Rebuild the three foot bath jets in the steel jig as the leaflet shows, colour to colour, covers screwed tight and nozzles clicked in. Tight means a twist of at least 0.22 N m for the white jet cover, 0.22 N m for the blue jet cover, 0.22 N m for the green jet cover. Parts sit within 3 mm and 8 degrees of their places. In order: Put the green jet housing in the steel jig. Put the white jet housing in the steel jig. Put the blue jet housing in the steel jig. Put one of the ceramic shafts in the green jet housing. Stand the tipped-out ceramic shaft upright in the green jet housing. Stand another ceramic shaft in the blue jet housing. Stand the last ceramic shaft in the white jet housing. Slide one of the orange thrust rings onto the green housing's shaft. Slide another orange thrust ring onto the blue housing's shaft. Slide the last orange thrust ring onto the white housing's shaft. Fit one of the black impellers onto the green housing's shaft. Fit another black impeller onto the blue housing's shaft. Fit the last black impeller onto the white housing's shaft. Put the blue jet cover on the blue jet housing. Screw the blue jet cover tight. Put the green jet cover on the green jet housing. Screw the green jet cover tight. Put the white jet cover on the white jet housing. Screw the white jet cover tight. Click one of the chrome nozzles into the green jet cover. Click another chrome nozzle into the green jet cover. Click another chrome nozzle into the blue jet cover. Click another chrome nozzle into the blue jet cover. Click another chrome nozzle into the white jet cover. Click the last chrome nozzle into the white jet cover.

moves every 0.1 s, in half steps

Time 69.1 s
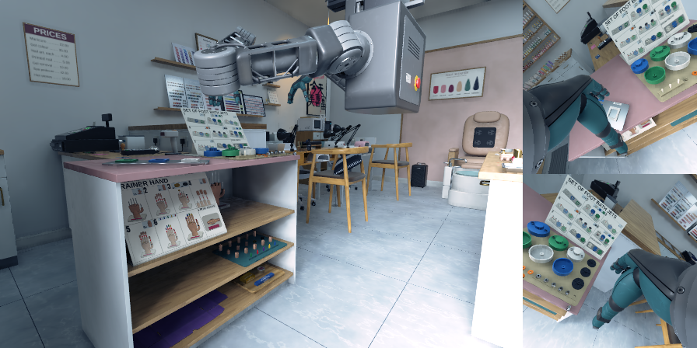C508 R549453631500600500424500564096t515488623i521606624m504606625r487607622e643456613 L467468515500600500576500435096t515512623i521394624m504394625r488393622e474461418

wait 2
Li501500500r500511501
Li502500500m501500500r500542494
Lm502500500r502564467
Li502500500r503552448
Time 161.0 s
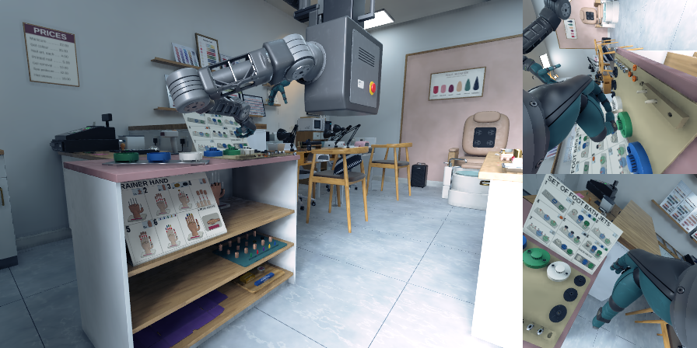C508 R522453654500600500424500564096t515488623i521606624m504606625r487607622e616456636 L476501574454558567421509439000t518464606i519447607m507456568r490458561e448468444

L491498460515516527500
L492510456511510518500
L492524456505506510500
L494534471
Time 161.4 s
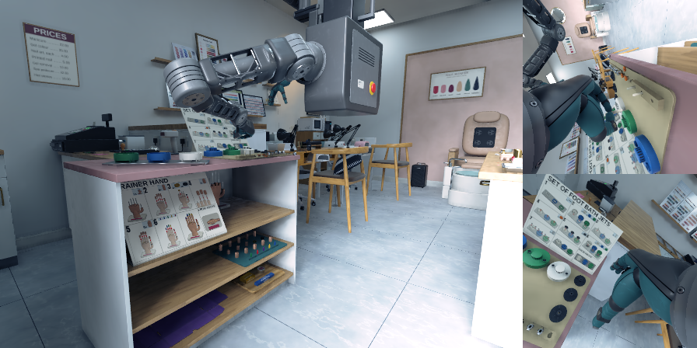C508 R522453654500600500424500564096t515488623i521606624m504606625r487607622e616456636 L474503565453545576416501446000t518464606i519447607m507456568r490458561e452466432

L497538491
L498532501
L499522502
hold
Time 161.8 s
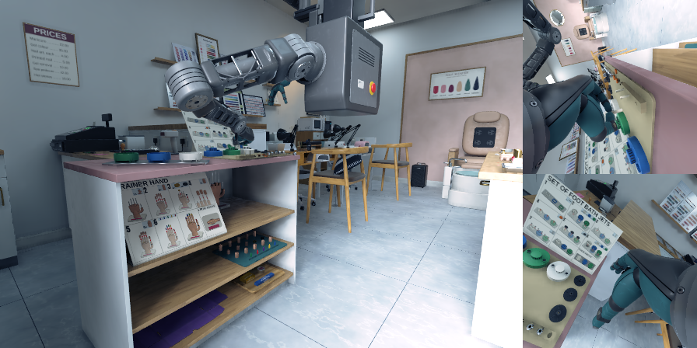C508 R522453654500600500424500565096t515488623i521606624m504606625r487607622e616456636 L474510564453545576415501447000t518464606i519447607m507456568r490458561e453468431

hold
L500500500
hold
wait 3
L502508499
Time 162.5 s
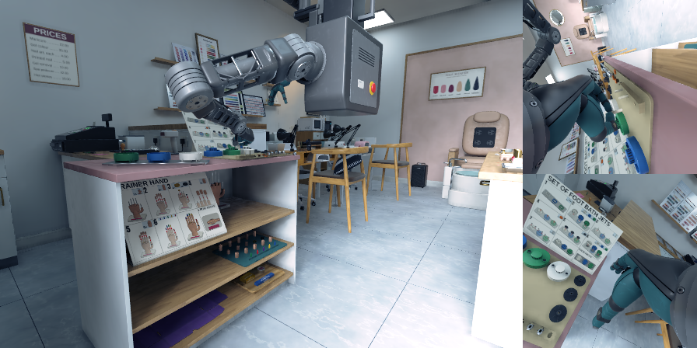C508 R522453654500600500424500565096t515488623i521606624m504606625r487607622e616456636 L474510564453545576416501446000t518464606i519447607m507456568r490458561e453469431

L503516497
L506520495
L506520495
L503518497499500498500
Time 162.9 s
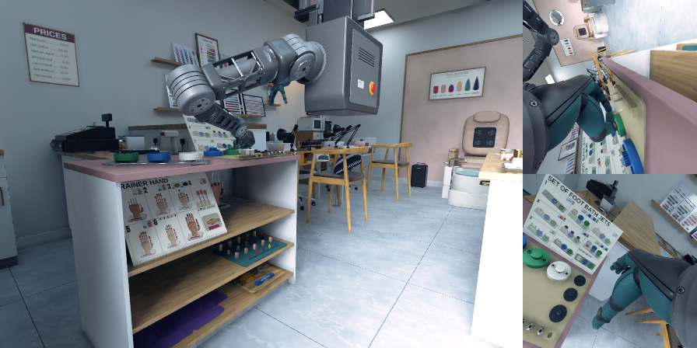C508 R522453654500600500424500565096t515488623i521606624m504606625r487607622e616456636 L475514563453545576416501446000t518464606i519447607m507456568r490458561e454471430

L500514500
L499506502500500500500
hold
hold
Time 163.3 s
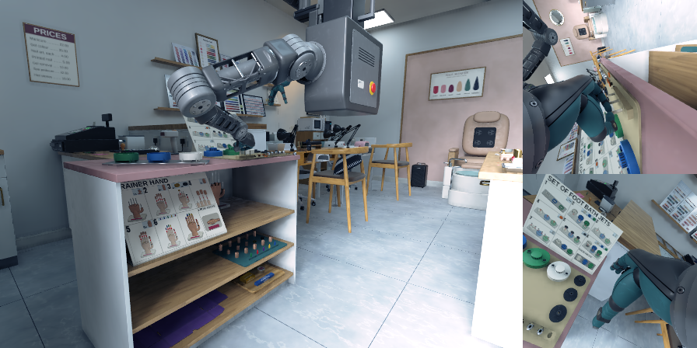C508 R522453654500600500424500565096t515488623i521606624m504606625r487607622e616456636 L475516563453546576416502446000t518464606i519447607m507456568r490458561e455472431

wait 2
L499502498
L499504498
L500506500
L500506500
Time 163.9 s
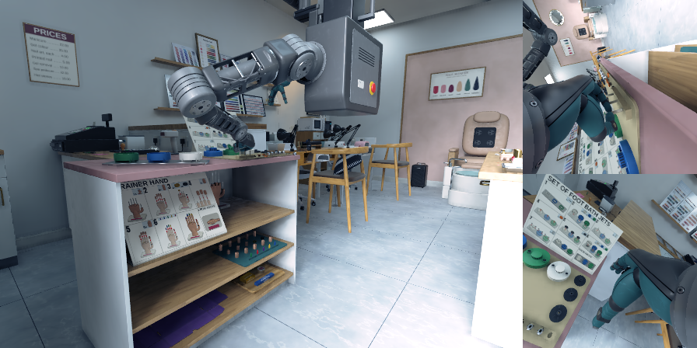C508 R522453654500600500424500565096t515488623i521606624m504606625r487607622e616456636 L475517563453546576416502446000t518464606i519447607m507456568r490458561e455472430

L500506500
L500506500
L500508500
L500508500
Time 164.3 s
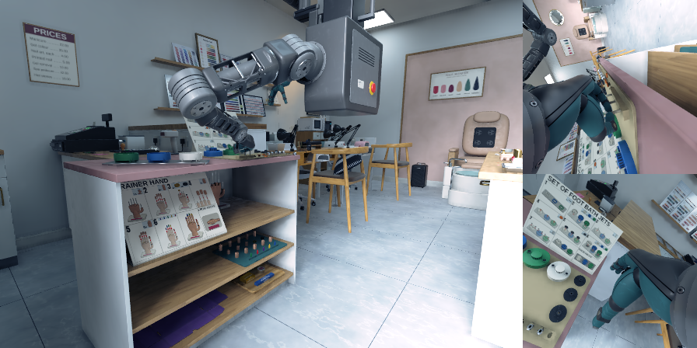C508 R522453654500600500424500565096t515488623i521606624m504606625r487607622e616456636 L475518563453546576416502446000t518464606i519447607m507456568r490458561e455473430

L501508498
L501508498
hold
hold
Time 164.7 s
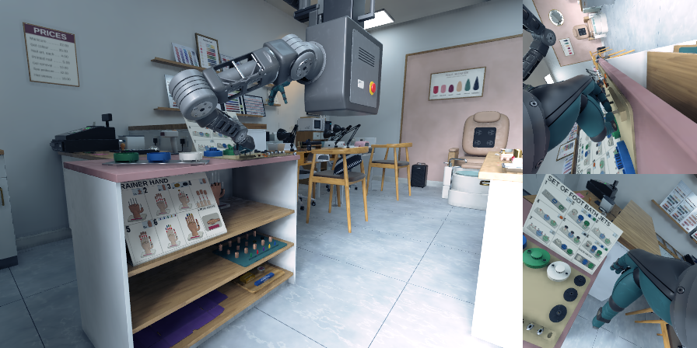C508 R522453654500600500424500565096t515488623i521606624m504606625r487607622e616456636 L475519563453546576416502446000t518464606i519447607m507456568r490458561e456474430

hold
L500498500
L500496500
L499494502
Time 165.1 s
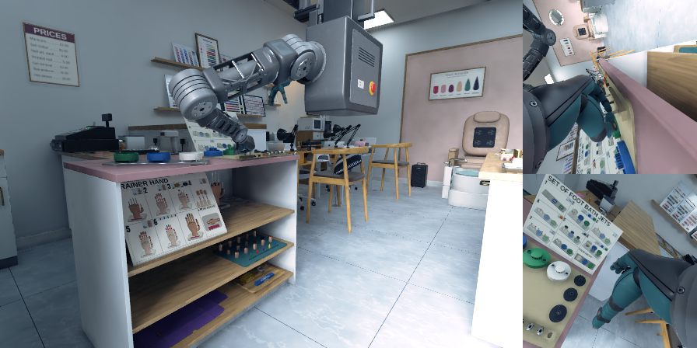C508 R522453654500600500424500565096t515488623i521606624m504606625r487607622e616456636 L475519563453546575416502446000t518464606i519447607m507456568r490458561e455473430

L499494504
L501496504
L500498506
hold
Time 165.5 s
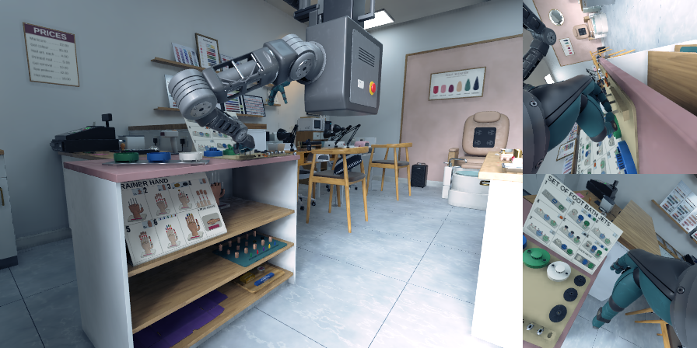C508 R522453654500600500424500565096t515488623i521606624m504606625r487607622e616456636 L475518564453546576416502446000t518464606i519447607m507456568r490458561e455473431

hold
hold
L500504500
L500506500
L500506500
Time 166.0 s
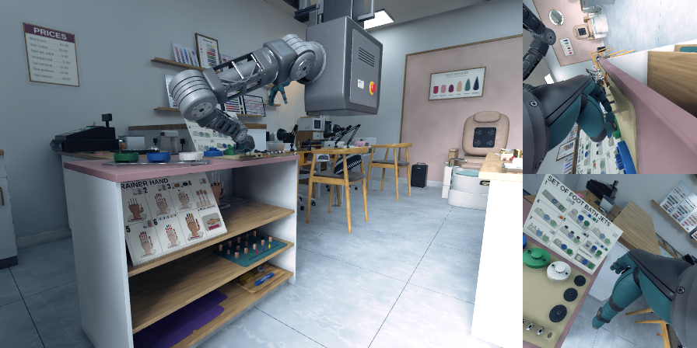C508 R522453654500600500424500565096t515488623i521606624m504606625r487607622e616456636 L475519564453546576416502446000t518464606i519447607m507456568r490458561e455474431

L500506500
L500506500
L500506500
L500506500
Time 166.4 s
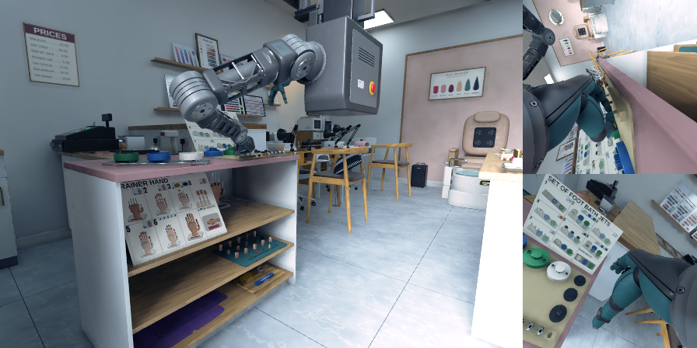C508 R522453654500600500424500565096t515488623i521606624m504606625r487607622e616456636 L475520564453546576416502446000t518464606i519447607m507456568r490458561e455475431

L501506498
L501504498
L500502500
hold
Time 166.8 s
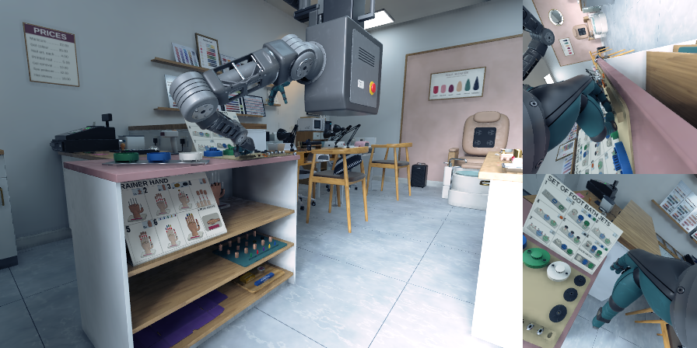C508 R522453654500600500424500565096t515488623i521606624m504606625r487607622e616456636 L475521564453546575416502446000t518464606i519447607m507456568r490458561e456475431

hold
hold
Li500501500
Lt501500500i500501500
Lt500502500i500498500
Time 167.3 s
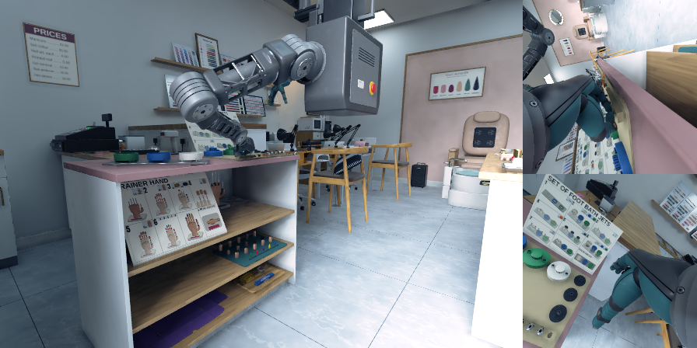C508 R522453654500600500424500565096t515488623i521606624m504606625r487607622e616456636 L475521564453546576416502446000t518464606i519447608m507456568r490458561e456475431

Lt500505500i500495500
Lt499508501i499489500m500500502r500500501
Lt500504500m500501504r500501503
Lt500502500i499494500m500501505r500501504
